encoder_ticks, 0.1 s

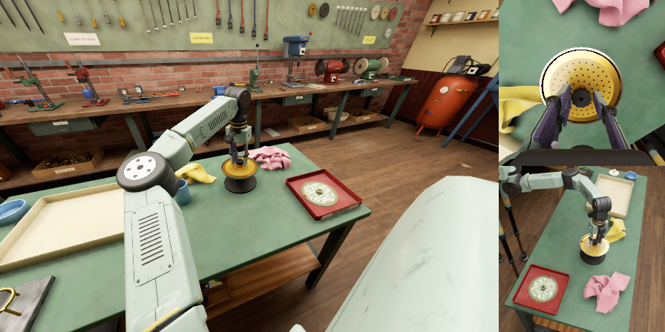R joints 5 104 80 68 81 104 170, 698 -388 127, 0 0 -100, -90 -44 0, 38. Torso joints 591. Base. Camera 224 -55 516, 63 -51 -59, -63 -78 0
2100,3227,2961,2818,2969,3231,3978,38,591,0,0,2048

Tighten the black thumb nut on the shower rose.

2100,3226,2961,2817,2970,3232,3982,46,591,0,0,2048
